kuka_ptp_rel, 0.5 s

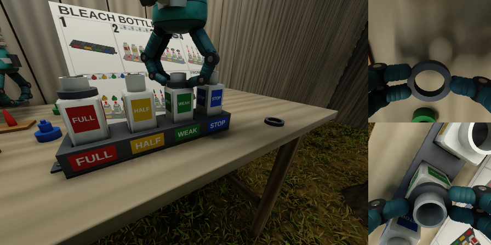R joints 134 43 -95 103 109 -72 20, 448 11 108, 1 3 -100, 45 89 3, 39, tips 0 -29 130, 12 26 131, -12 27 131. L joints 97 83 -79 71 -80 81 30, 559 483 37, -2 1 -100, 94 35 -2, 37, tips 0 28 129, 12 -26 130, -12 -26 130. Torso joints 390. Base. Head 0 25. Camera 189 0 149, 91 0 -42, 0 -100 0

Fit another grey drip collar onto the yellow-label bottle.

R: PTP_REL {A1 0.67, A2 0.28, A3 0.76, A4 -0.09, A5 0.75, A6 -1.02, A7 -0.55}
R: GRIP(52.8)
R: SET_thumb({thumb_x 0.0, thumb_y -6.0, thumb_z 3.3})
R: SET_index({index_x 0.0, index_y 6.7, index_z 2.3})
R: SET_middle({middle_x 0.0, middle_y 5.8, middle_z 2.3})
L: PTP_REL {A1 4.72, A2 7.87, A3 3.08, A4 27.77, A5 -0.79, A6 5.85, A7 21.13}
L: GRIP(22.4)
